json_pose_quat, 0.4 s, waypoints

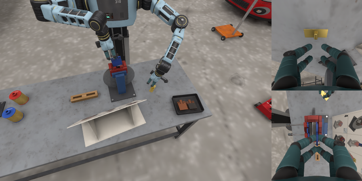R 450 -26 349, -3 14 -99, 98 17 -1, 0, tips 19 -6 130, 19 8 130, -19 5 130, -19 -5 130. L 455 240 72, -18 -26 -95, 82 -57 0, 22, tips 19 19 131, 19 -19 131, -19 -19 131, -19 19 131. Base. Camera 1059 50 883, -55 6 -83, 10 99 1
{"right": {"position": [0.450, -0.026, 0.349], "rotation": [0.057, -0.641, -0.764, -0.044], "gripper": 0.000, "thumb": [0.019, -0.006, 0.130], "index": [0.019, 0.008, 0.130], "middle": [-0.019, 0.005, 0.130], "ring": [-0.019, -0.005, 0.130]}, "left": {"position": [0.455, 0.240, 0.072], "rotation": [0.075, 0.875, 0.457, -0.139], "gripper": 0.022, "thumb": [0.019, 0.019, 0.131], "index": [0.019, -0.019, 0.131], "middle": [-0.019, -0.019, 0.131], "ring": [-0.019, 0.019, 0.131]}, "base": [0.000, 0.000, 0.000]}

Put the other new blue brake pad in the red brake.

{"right": {"position": [0.450, -0.026, 0.348], "rotation": [0.057, -0.641, -0.764, -0.046], "thumb": [0.019, 0.022, 0.111], "index": [0.019, -0.034, 0.092], "middle": [-0.019, -0.034, 0.094], "ring": [-0.019, 0.034, 0.094]}, "left": {"position": [0.455, 0.244, 0.068], "rotation": [0.074, 0.875, 0.457, -0.139]}}
